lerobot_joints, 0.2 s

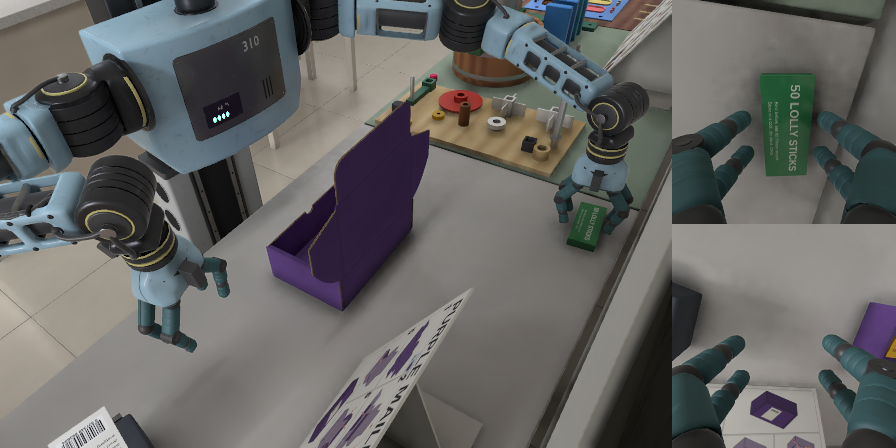R joints 89 87 -82 133 102 -92 -63, 335 -279 965, -5 13 -99, -34 93 14, 67, tips 19 -42 131, 19 42 131, -19 42 131, -19 -42 131. L joints 86 40 -104 50 -82 72 23, 604 370 831, 4 0 -100, 97 23 4, 58, tips 19 37 131, 19 -37 131, -19 -37 131, -19 37 131. Torso joints 662. Base. Camera 789 -419 1486, -55 49 -67, 72 69 -8
{"right_j1.pos": 88.9, "right_j2.pos": 86.7, "right_j3.pos": -81.5, "right_j4.pos": 133.0, "right_j5.pos": 102.2, "right_j6.pos": -91.8, "right_j7.pos": -63.0, "right_grip.pos": 60, "right_thumb_x.pos": 18.6, "right_thumb_y.pos": -41.8, "right_thumb_z.pos": 130.7, "right_index_x.pos": 18.6, "right_index_y.pos": 41.7, "right_index_z.pos": 131.2, "right_middle_x.pos": -18.6, "right_middle_y.pos": 41.5, "right_middle_z.pos": 130.9, "right_ring_x.pos": -18.6, "right_ring_y.pos": -41.9, "right_ring_z.pos": 131.1, "left_j1.pos": 86.0, "left_j2.pos": 39.9, "left_j3.pos": -104.5, "left_j4.pos": 50.2, "left_j5.pos": -81.9, "left_j6.pos": 72.4, "left_j7.pos": 22.7, "left_grip.pos": 52, "left_thumb_x.pos": 18.7, "left_thumb_y.pos": 37.1, "left_thumb_z.pos": 130.9, "left_index_x.pos": 18.6, "left_index_y.pos": -36.7, "left_index_z.pos": 131.0, "left_middle_x.pos": -18.6, "left_middle_y.pos": -37.0, "left_middle_z.pos": 131.0, "left_ring_x.pos": -18.6, "left_ring_y.pos": 36.8, "left_ring_z.pos": 131.0, "t1.pos": 661.5, "forward.pos": 0.0, "left.pos": 0.0, "turn_left.pos": 0.0}

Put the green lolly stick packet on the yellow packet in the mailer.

{"right_j1.pos": 88.9, "right_j2.pos": 86.7, "right_j3.pos": -81.6, "right_j4.pos": 133.0, "right_j5.pos": 102.2, "right_j6.pos": -91.8, "right_j7.pos": -63.1, "right_grip.pos": 60, "right_thumb_x.pos": 18.6, "right_thumb_y.pos": -41.7, "right_thumb_z.pos": 130.8, "right_index_x.pos": 18.6, "right_index_y.pos": 42.3, "right_index_z.pos": 131.1, "right_middle_x.pos": -18.6, "right_middle_y.pos": 41.8, "right_middle_z.pos": 130.9, "right_ring_x.pos": -18.6, "right_ring_y.pos": -42.2, "right_ring_z.pos": 131.1, "left_j1.pos": 84.1, "left_j2.pos": 38.4, "left_j3.pos": -104.4, "left_j4.pos": 47.7, "left_j5.pos": -81.8, "left_j6.pos": 70.8, "left_j7.pos": 21.8, "left_grip.pos": 52, "left_thumb_x.pos": 18.7, "left_thumb_y.pos": 37.3, "left_thumb_z.pos": 130.9, "left_index_x.pos": 18.6, "left_index_y.pos": -37.0, "left_index_z.pos": 131.0, "left_middle_x.pos": -18.6, "left_middle_y.pos": -37.5, "left_middle_z.pos": 131.0, "left_ring_x.pos": -18.6, "left_ring_y.pos": 37.2, "left_ring_z.pos": 131.0, "t1.pos": 661.5, "forward.pos": 0.0, "left.pos": 0.0, "turn_left.pos": 0.0}
